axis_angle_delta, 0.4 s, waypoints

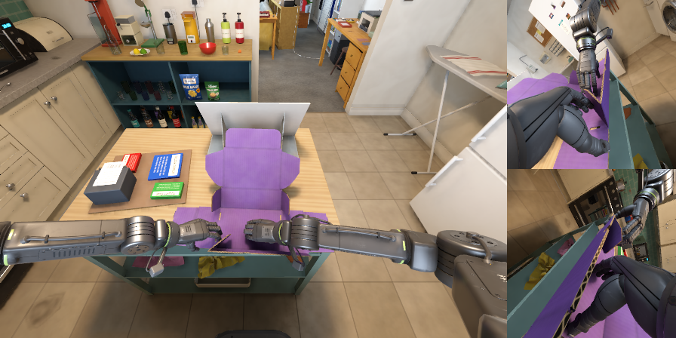R 416 -27 872, 43 0 -90, 6 100 3, 81, tips 12 -12 103, 17 89 103, 3 89 105, -10 90 102, -24 86 87. L 377 137 904, 9 -21 -97, -39 89 -23, 60, tips 13 -3 104, 17 -75 106, 4 -76 105, -11 -76 102, -23 -76 91. Base. Head 0 47. Camera 132 1 1493, 68 0 -73, 0 -100 0

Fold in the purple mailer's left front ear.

right position: 0.0 -0.1 -0.6; rotation: -0.78 0.62 0.10 0.5; gripper: 7.4; thumb: 0.4 0.4 0.1; index: 0.3 -1.3 0.4; middle: 0.0 0.0 0.0; little: 0.0 0.1 -0.1
left position: -0.6 0.3 0.0; rotation: 0.60 0.33 -0.73 2.3; gripper: 6.1; thumb: 0.0 0.1 0.0; index: 0.0 -0.3 0.0; middle: 0.0 0.0 0.0; ring: 0.0 0.0 0.0; little: 0.0 -0.1 0.0
base: 0.0 0.0 0.0
